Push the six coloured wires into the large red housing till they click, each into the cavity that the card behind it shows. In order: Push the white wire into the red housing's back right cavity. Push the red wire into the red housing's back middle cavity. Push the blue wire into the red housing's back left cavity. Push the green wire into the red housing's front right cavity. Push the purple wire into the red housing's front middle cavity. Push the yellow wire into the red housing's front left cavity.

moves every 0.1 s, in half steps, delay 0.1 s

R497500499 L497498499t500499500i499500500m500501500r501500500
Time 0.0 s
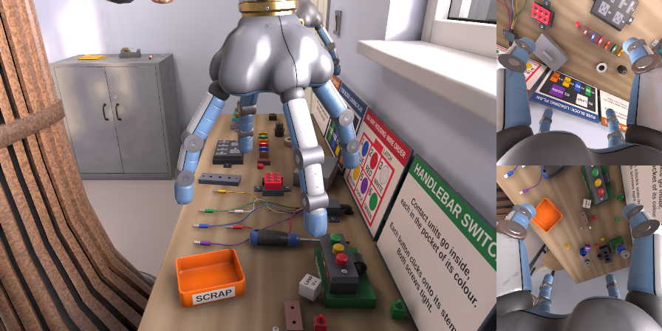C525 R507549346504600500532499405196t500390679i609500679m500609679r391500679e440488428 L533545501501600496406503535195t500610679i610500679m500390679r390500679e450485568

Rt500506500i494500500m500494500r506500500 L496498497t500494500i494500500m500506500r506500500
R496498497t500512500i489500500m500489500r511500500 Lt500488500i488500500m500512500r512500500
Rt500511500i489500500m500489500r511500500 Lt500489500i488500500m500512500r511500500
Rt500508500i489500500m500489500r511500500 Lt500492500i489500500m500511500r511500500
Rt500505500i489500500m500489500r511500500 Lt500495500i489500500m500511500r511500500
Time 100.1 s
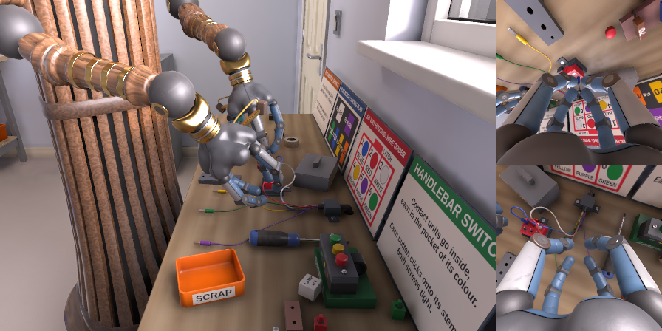C525 R503594418560578516465544417036t500472678i528500679m500528679r472500679e369516451 L510588463530592476491528596017t500519679i518500679m500481678r481500678e444503572

R421510522500534500500 L507458483511476524500
R420514520500532500500 L513464477511474524500
R425518520500526500500 L519468472511474524500
R433520518498520501500 L521474468511474524500
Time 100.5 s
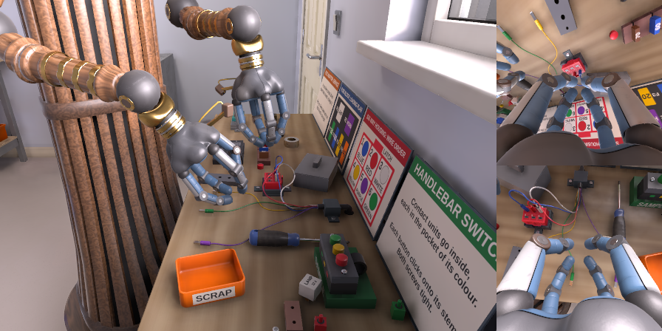C525 R486597422562578502446544428036t500472678i528500679m500528679r472500679e350515461 L512580458516598487469518593017t500519679i518500679m500481678r481500678e447510557

R445524516498512501500e450494518 L525480466511476524500
R458528511 L528486464510476522500
R474528507 L528490462510474522500
R486524503 L528494464511474524500
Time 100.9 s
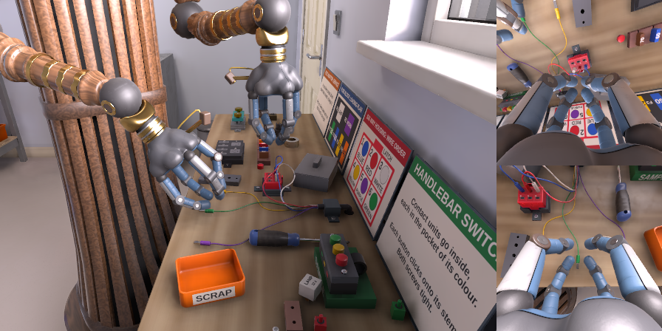C525 R477603424562579498442544431036t500472678i528500679m500528679r472500679e342514464 L517577451501600496450504586017t500519679i518500679m500481678r481500678e455515537

R492514502 L529498466509476525500
L529498466508476523500
L523498472508480519500
L518500479506484515500
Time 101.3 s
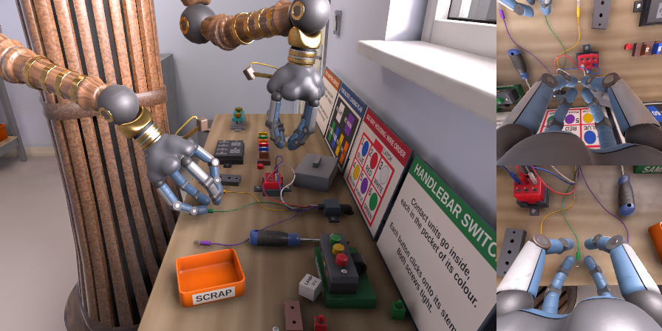C525 R476604424562579498442543431036t500472678i528500679m500528679r472500679e342514464 L523577443483599501436488576017t500519679i518500679m500481678r481500678e466516520

L508500489
hold
L498498501
hold
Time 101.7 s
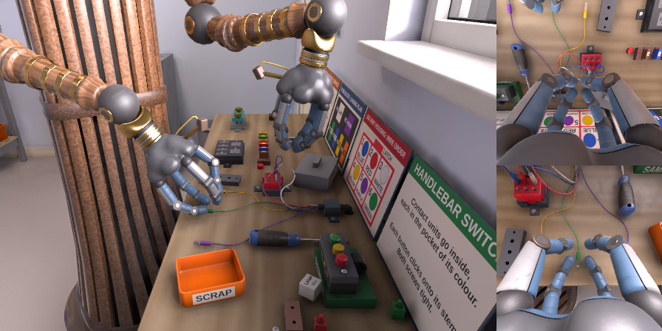C525 R476604424562579498442543431036t500472678i528500679m500528679r472500679e342514464 L524577442480598502433485573017t500519679i518500679m500481678r481500678e468516517

Rt500502500i497500500m500498500r503500500 Lt500503500i504500500m500497500r497500500
R499504503500504500500t500504500i495500500m500495500r505500500 Lt500509500i509500500m500491500r491500500
R499508507502506499500i495500500r506500500 Lt500514500i514500501m500486501r486500501
R498512505500504500500t500504501i495500500m500495500r506500500 Lt500514500i514500501m500486501r486500501
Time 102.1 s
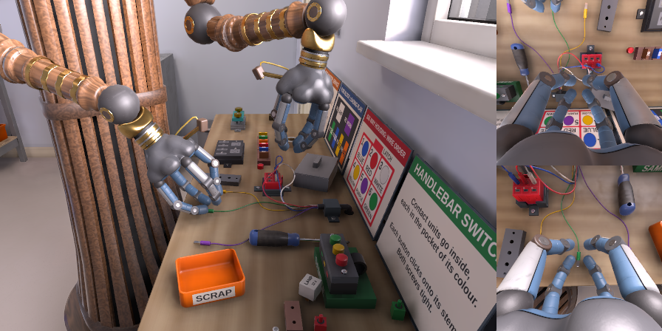C525 R476605425562579497441544433029t500476678i524500679m500524679r476500679e342514464 L524577441480598502434485573033t500527679i526500678m500474678r474500678e468516517

R497514504500502500500t500504501i495500500m500495500r506500500
R498512501t500505500i494500500m500495500r506500500 Li505500500m500495500
R498512501t500506500i494500500m500495500r506500500 Lt500501500
R498508501t500506500i494500500m500495500r506500500
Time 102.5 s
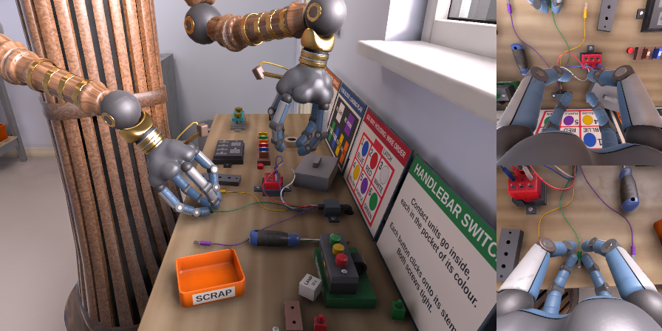C525 R476609425562579496440544433018t500481679i518500679m500519679r483500680e343514464 L524577442480598502434485573051t500536679i535500679m500465679r465500679e468516517

R498504501t500505500i494500499m500495500r507500499
R498504501t500506499i494500499m500495500r507500499
R499504503t500506500i494500500m499494500r507501499
R499504503t500506500i495500500m498494500r507502499
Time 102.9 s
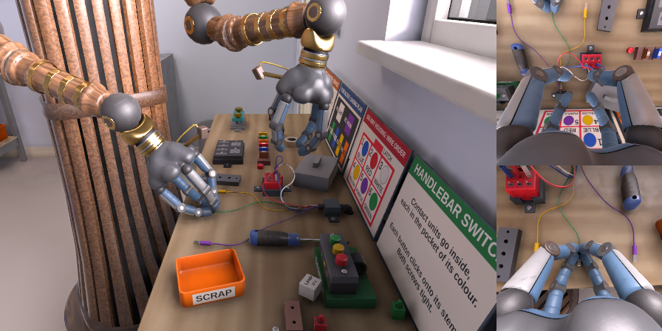C525 R476609425562579496440544433007t500487680i512500680m502514680r488498680e343514464 L524577442480598502434485573052t500536679i536500679m500464679r464500679e468516517

Rt500507499i493500499m498493499
Rt500505498i495500498m498495498r506502498
Rt500508496i490500495m498491495r510502495 L497500499499498503500
Rr511502495 L487498489494498510500
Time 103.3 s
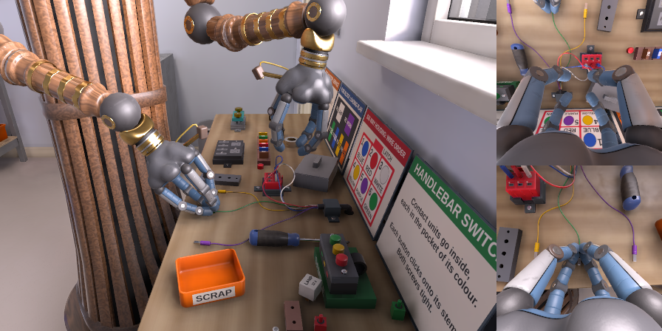C525 R476609425562579496440544433005t500488681i511500681m503513681r489498681e343514464 L524577441479598501433485573052t500536679i536500679m500464679r464500679e468516516

Rr510502495 L476498477490500519500
Rm497491496 L469498467486500525500
R500502500t500507496r509503495 L464500463484498529500
R500498500 L462502464483498532500
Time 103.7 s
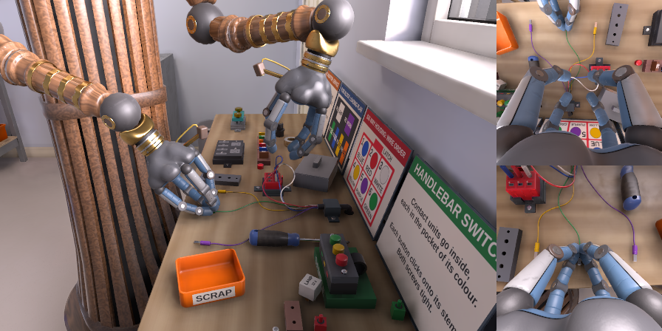C525 R476609425562579496440544433005t500488681i511500681m502513681r489498681e343514464 L517577434462592492436480574052t500536679i536500679m500464679r464500679e470516513

R501494502r509503495 L461502466480498531500
R499490503t500506496r509503495 L460504467480498531500
R498482501 L458506468482498530500
R496470497499496498500 L456508469482498530500
